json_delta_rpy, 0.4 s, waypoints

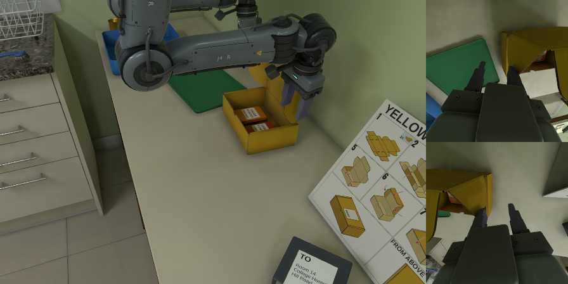R 338 -163 980, 0 17 -99, 21 -96 -17, 49. L 348 174 980, 0 -18 -98, -27 -95 17, 50. Base. Camera -82 -796 1461, 23 74 -63, 95 -31 -1

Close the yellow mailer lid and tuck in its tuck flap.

{"right": {"position": {"x": 25.1, "y": 28.6, "z": 0.0}, "rotation": {"roll": -3.1, "pitch": -7.2, "yaw": 45.8}, "grip": 0.53}, "left": {"position": {"x": 22.3, "y": -28.3, "z": 0.0}, "rotation": {"roll": 3.0, "pitch": -7.2, "yaw": -45.9}}, "base": {"forward": -0.1, "left": -0.2, "turn_left": 0.0}}
